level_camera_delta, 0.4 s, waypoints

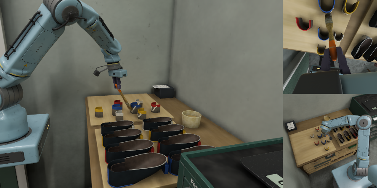R -120 240 960, 13 99 1, 68 -8 -72, 16. Camera 416, 1 28 96, 100 -3 0

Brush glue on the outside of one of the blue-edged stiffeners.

R488476539506550504484
